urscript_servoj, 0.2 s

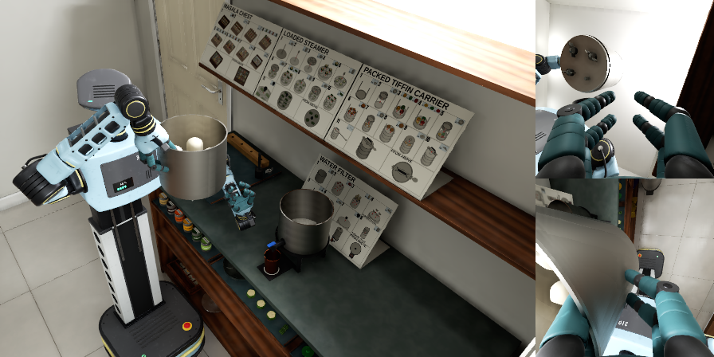R joints 128 19 -72 77 -51 107 -13, 365 -6 605, 0 29 -96, 1 -96 -29, 0, tips 18 -7 129, 19 7 131, -19 8 131, -19 -5 130. L joints -18 40 -14 96 21 99 -95, 333 290 329, 13 -26 96, 25 94 22, 23, tips 18 20 131, 19 -20 131, -19 -20 131, -19 19 131. Torso joints 814. Base. Camera 1236 -461 1317, -56 55 -62, 68 73 5
servoj([2.2420, 0.3348, -1.2577, 1.3485, -0.8843, 1.8760, -0.2353]) # right
rq_move(255) # right
set_thumb([0.018, -0.007, 0.129]) # right
set_index([0.019, 0.007, 0.131]) # right
set_middle([-0.019, 0.008, 0.131]) # right
set_ring([-0.019, -0.005, 0.130]) # right
servoj([-0.3069, 0.6903, -0.2376, 1.6802, 0.3653, 1.7293, -1.6632]) # left
rq_move(202) # left
set_thumb([0.018, 0.020, 0.131]) # left
set_index([0.019, -0.020, 0.131]) # left
set_middle([-0.019, -0.020, 0.131]) # left
set_ring([-0.019, 0.019, 0.131]) # left
set_torso([0.814])
set_base([0.000, 0.000, 0.0000])

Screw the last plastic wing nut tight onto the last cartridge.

servoj([2.2338, 0.3563, -1.2445, 1.3616, -0.8777, 1.8531, -0.2334]) # right
set_thumb([0.018, 0.018, 0.112]) # right
set_index([0.019, -0.034, 0.095]) # right
set_middle([-0.019, -0.033, 0.097]) # right
set_ring([-0.019, 0.033, 0.095]) # right
servoj([-0.7802, 0.9121, 0.0647, 1.6509, 0.2951, 1.6676, -1.8890]) # left
set_ring([-0.019, 0.020, 0.131]) # left
set_torso([0.815])
set_base([0.000, 0.000, -0.0004])
